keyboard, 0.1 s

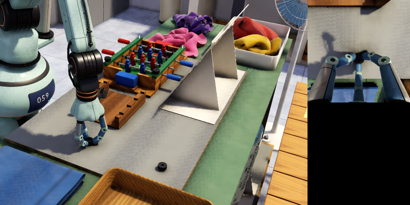R -153 695 914, 0 100 0, 58 0 -81, 18, tips 0 -17 146, 16 9 147, -15 8 146. Base. Camera 726, 3 52 85, 100 -6 0

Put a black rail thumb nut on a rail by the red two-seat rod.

> r16 w3 q3 x15
